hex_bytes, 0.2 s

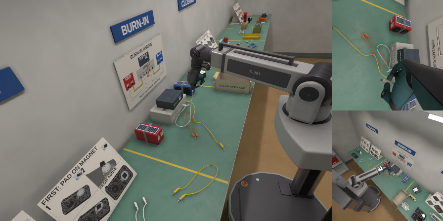R 129 564 1008, 47 81 36, -82 55 -17, 0, tips 18 38 104, 20 55 103, 7 33 70, -8 28 64, -17 31 56. Base. Camera 785, -9 58 81, 99 15 0

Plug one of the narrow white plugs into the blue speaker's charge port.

717791895849A99A69FFF7FE7EE80B7FC8198198008008008028017F2800800800800800800
